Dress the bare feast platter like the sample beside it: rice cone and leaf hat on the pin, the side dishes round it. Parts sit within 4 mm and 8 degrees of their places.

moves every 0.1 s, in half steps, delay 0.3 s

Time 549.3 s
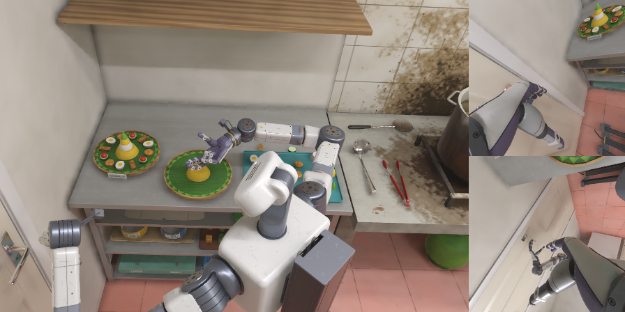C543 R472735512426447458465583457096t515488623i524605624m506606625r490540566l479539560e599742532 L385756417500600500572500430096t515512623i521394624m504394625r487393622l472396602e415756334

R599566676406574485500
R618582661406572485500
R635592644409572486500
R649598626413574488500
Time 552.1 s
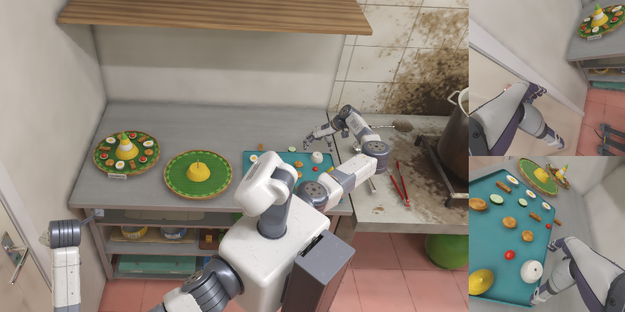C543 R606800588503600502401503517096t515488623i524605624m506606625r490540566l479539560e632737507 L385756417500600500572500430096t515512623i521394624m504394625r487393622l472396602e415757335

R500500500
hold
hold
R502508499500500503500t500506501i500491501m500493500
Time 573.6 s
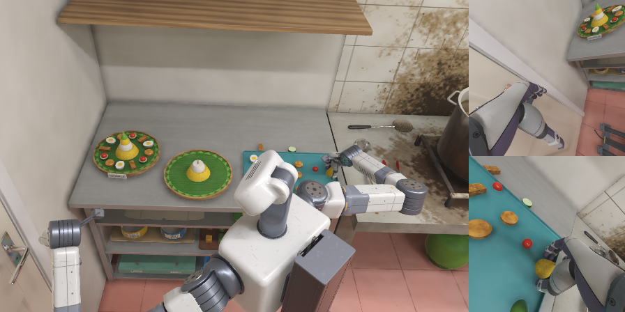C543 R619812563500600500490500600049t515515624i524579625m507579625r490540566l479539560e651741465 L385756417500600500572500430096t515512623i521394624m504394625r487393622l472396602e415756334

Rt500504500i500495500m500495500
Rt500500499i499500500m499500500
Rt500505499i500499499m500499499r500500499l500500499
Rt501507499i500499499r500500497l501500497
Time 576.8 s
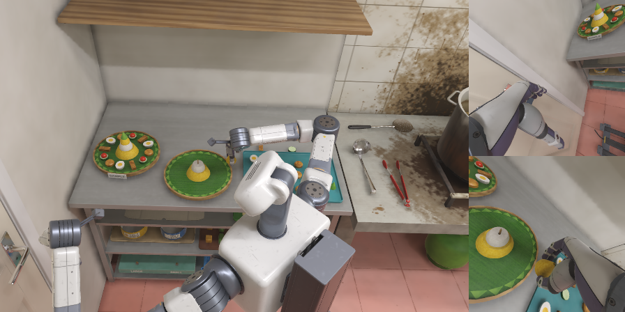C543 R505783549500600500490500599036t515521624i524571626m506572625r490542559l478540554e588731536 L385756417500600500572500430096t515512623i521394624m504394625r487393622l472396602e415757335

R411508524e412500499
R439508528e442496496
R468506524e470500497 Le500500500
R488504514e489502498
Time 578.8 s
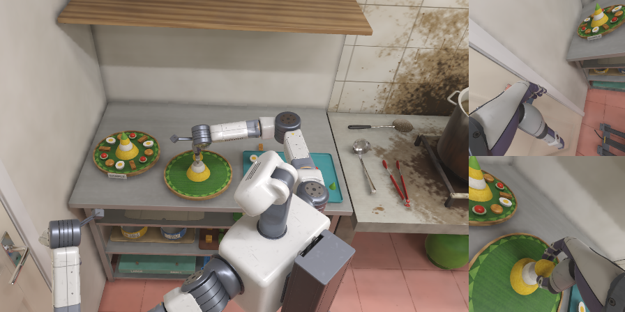C543 R470787555500600500490500600036t515521624i524571626m506572625r490542559l478540553e556732538 L385756417500600500572500430096t515512623i521394624m504394625r487393622l472396602e415756334

R500526500
R500522500
hold
R500504500
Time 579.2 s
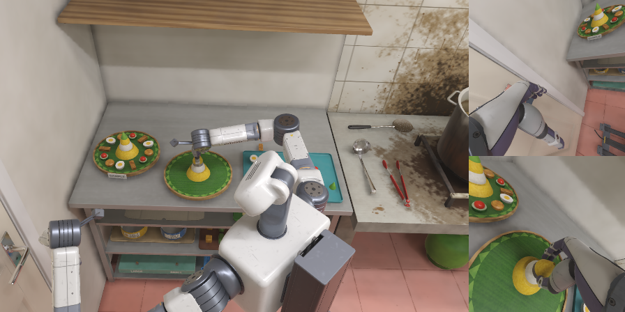C543 R470792555500600500490500600036t515521624i524571626m506572625r490542559l478540553e556734538 L385756417500600500572500430096t515512623i521394624m504394625r487393622l472396602e415756334

hold
hold
Rt500503500i500498500m500498500
Rt499500500i500499500m500499500
Rt500498500i500502500m500502500
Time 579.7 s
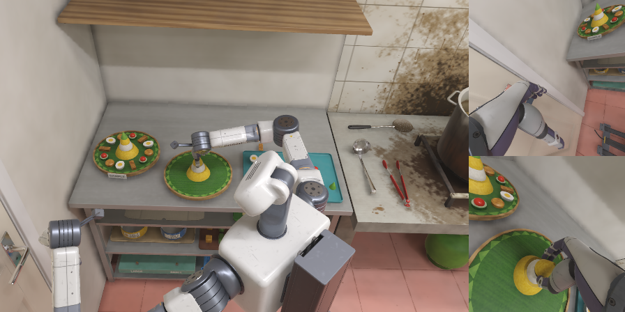C543 R470794555500600500490500600036t515521624i524571626m506572625r490542559l478540553e555735538 L385756417500600500572500430096t515512623i521394624m504394625r487393622l472396602e415756334

Rt500496500i500505500m500505500
R500502500t501491500i500512500m500510500r500500502l500500502
Rt500493500i500509500r500498503l501499503
Rt500496500m500505500r500498504l501498503
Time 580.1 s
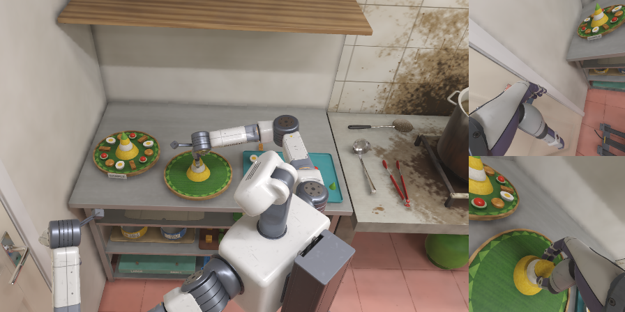C543 R470794555500600500490500600038t515519625i524571626m506572625r490542559l478540553e555735538 L385756417500600500572500430096t515512623i521394624m504394625r487393622l472396602e415756334

Rr500498503l501499503
R500492500r500499503l500500502
R500476500499500498500l500500502
R500452500r500500502
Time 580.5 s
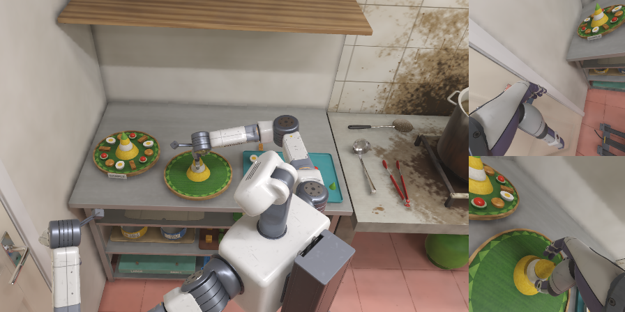C543 R470794555500600500490500600055t515512625i524582626m506581626r490540562l479539556e555736538 L385756417500600500572500430096t515512623i521394624m504394625r487393622l472396602e415756334

R500426500l500500501e502464499
R500420500r500501501e502462499
R500436500r500501501l500500501e502470499
R500462500e502482499
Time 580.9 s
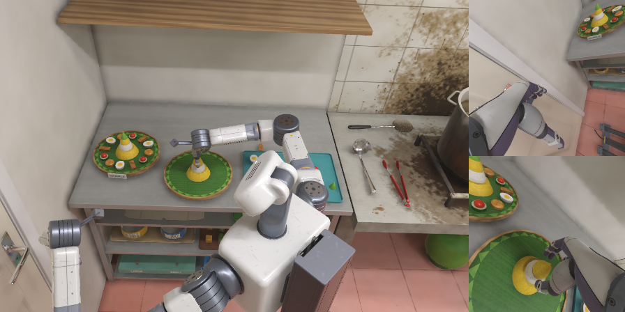C543 R470790555501600499490501600055t515512625i524582626m506582626r490539565l479539559e555734538 L385756417500600500572500430096t515512623i521394624m504394625r487393622l472396602e415756334

R500484500
hold
hold
hold
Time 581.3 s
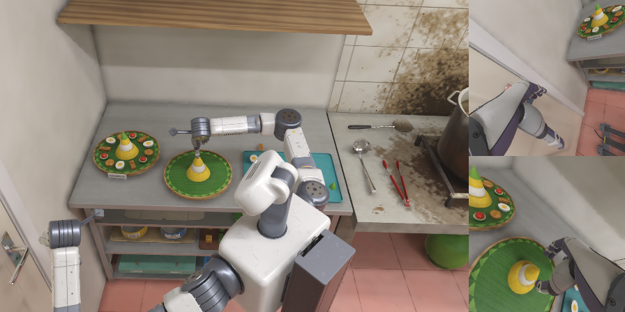C543 R470777555500600500490501600055t515512625i524582626m506582626r490540566l479539560e556728537 L385756417500600500572500430096t515512623i521394624m504394625r487393622l472396602e415756334

hold
Rt500498500i499503500m500495498
Rt500490501i497511501m499482489
Rt500482500i494518500m499468471
Rt500479498i494518498m500468457
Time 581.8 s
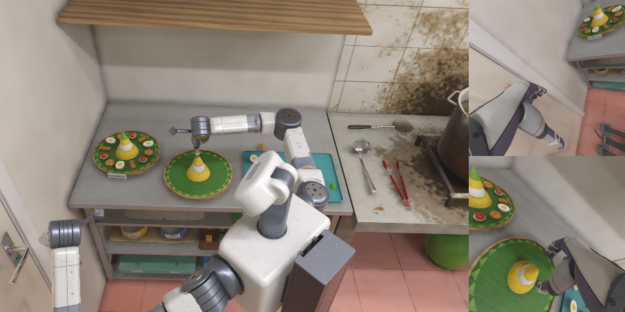C543 R470777555501600499490501600055t515512625i524582626m506581626r490540566l479539560e556728537 L385756417500600500572500430096t515512623i521394624m504394625r487393622l472396602e415756334

Ri494513497m501482464
Rm501494478
hold
Rm500499496
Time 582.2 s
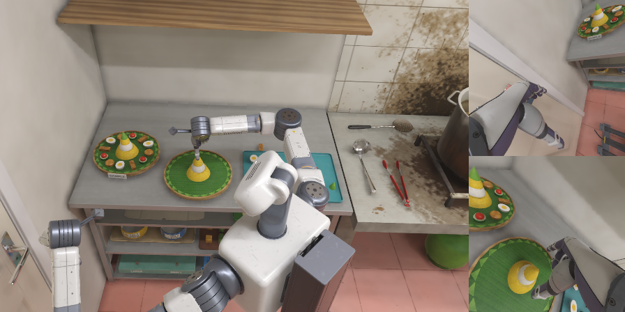C543 R470777555501600499490501600066t515493624i518601626m506546589r490540566l479539560e556728537 L385756417500600500572500430096t515512623i521394624m504394625r487393622l472396602e415756334

Rt500499500
hold
hold
hold
R519502498t500505501i500494501
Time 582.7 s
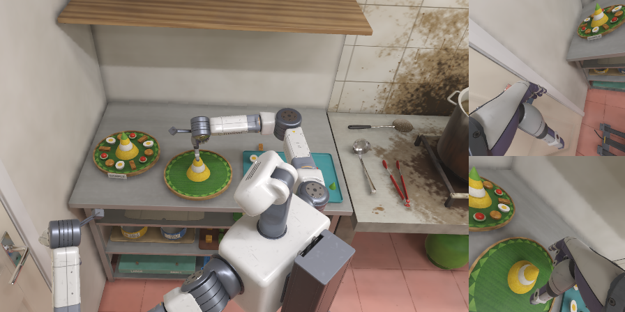C543 R470777555501600499490501600070t515488623i515604624m506544575r490540566l479539560e556728537 L385756417500600500572500430096t515512623i521394624m504394625r487393622l472396602e415756334

R539504496500502503500t500512501i500488501
R572506493t500512501i500488501
R597508492500504500500t500513500
R616510491t500512500i500492499
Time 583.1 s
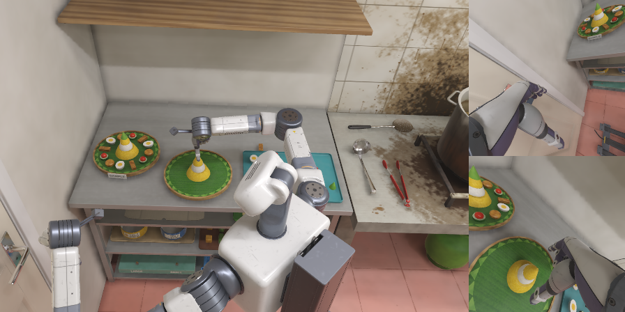C543 R472777555501600499490501600066t515490624i515600626m506543575r490540566l479539560e557728537 L384756417500600500572500430096t515512623i521394624m504394625r487393622l472396602e415756334

R619512488500504500500t500513500i500490500e616506488
R620512487500504500500t500513500i500489500e617506480
R620514487499504498500t500511500i500488500e614508472
R622514489499504498500t500502500i500497500m500500499l500500499
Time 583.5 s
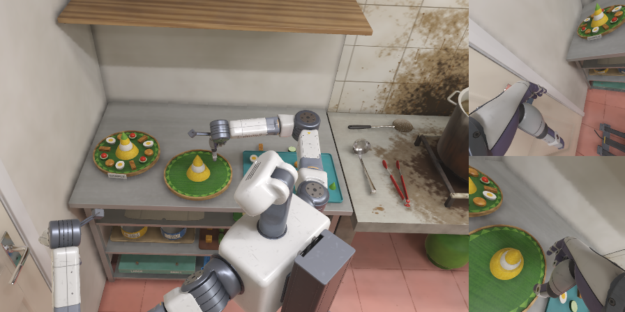C543 R491779553500600500493500600044t515507624i515587626m506543575r490540566l479539560e573730538 L385756417500600500572500430096t515512623i521394624m504394625r487393622l472396602e415756334

R622514489499504498500t501501500i500496500l500501500
R619516488500504500500t501502500i500497500
R619516488500504500500t500503500
R619516488499504498500t500502500i500497500
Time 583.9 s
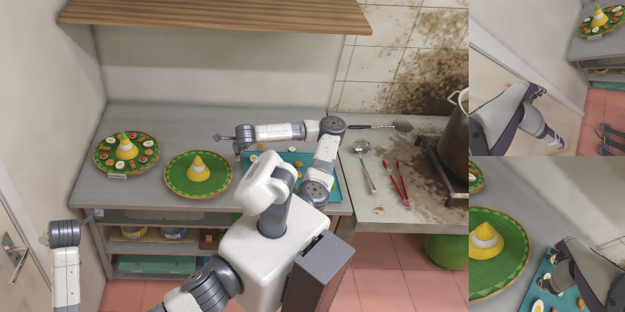C543 R514781551500600500495500600028t515517624i515577626m506543574r490540566l479539559e596731533 L385756417500600500572500430096t515512623i521394624m504394625r487393622l472396602e415756334

R622516489499504498500t500505499i500493499m500500498r500500498l500500498
R620516490500504500500t500501500i499500500m500500501r499500500l500499500e602520393
R619518488500504500500i500501500e596522385
R619518488r500500501e585520376
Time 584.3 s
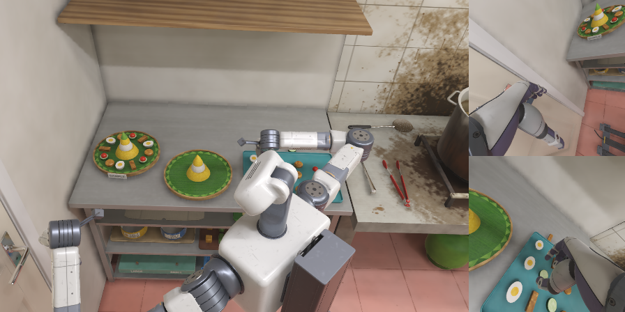C543 R538784549500600500498500600024t515519624i515573626m506543574r490540566l478540560e619735520 L385756417500600500572500430096t515512623i521394624m504394625r487393622l472396602e415756334

R619520488500504500500i500501500e573516370
R620520490500504500500
R619522488500504500500
R620524487500504500500
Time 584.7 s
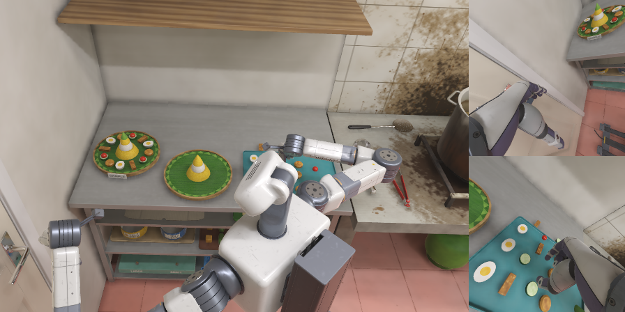C543 R561788547500600500500500600023t515520624i515573626m506543574r490540566l478539560e639738498 L385756417500600500572500430096t515512623i521394624m504394625r487393622l472396602e415756334

R619526488500504500500e523500378
R617526490500504500500e515498386
R617528490500504500500e506498398
R614532489500504500500e501492412
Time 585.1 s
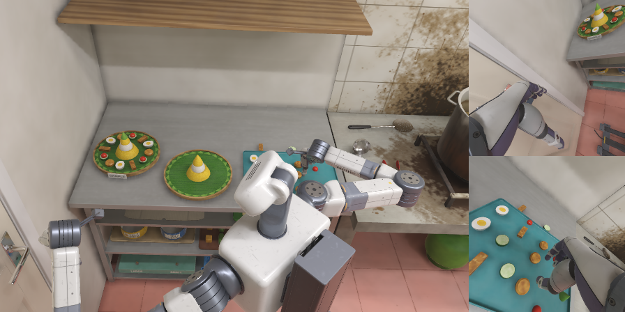C543 R584792545499600500503500600024t515520624i515574626m506543574r490540566l478539560e650739472 L385756417500600500572500430096t515512623i521394624m504394625r487393622l472396602e415756334

R607532490500504500500e498494427
R583528490e495494454
R556518495502504499500e498480474
R529512498e500472493
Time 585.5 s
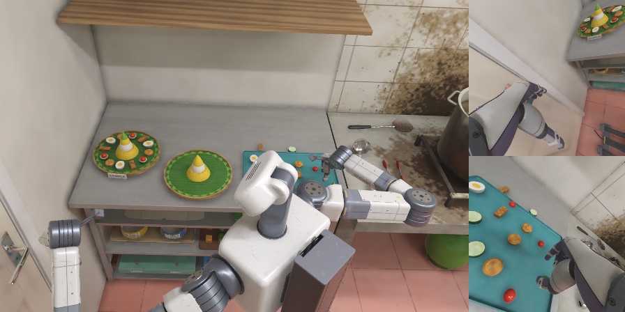C543 R604797543499600499505501600024t515520624i515574626m506543574r490540566l478539560e652739452 L385756417500600500572500430096t515512623i521394624m504394625r487393622l472396602e415756334

Re499472506
hold
R500500500
hold
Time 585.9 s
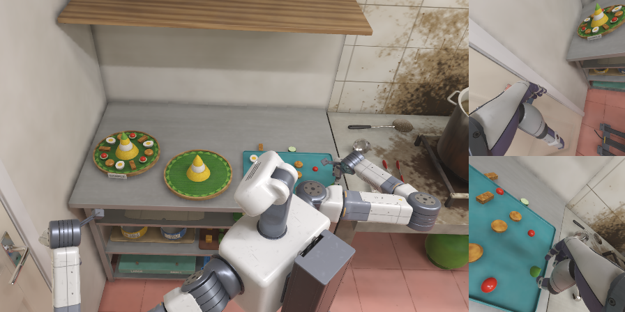C543 R617801542500600500507500600024t515520624i515574626m506543574r490540566l478539560e651735445 L385756417500600500572500430096t515512623i521394624m504394625r487393622l472396602e415756334

hold
R500520500e500494510
R500542500499500498500e501488522
R500550500e502482526
R501544502e500486527
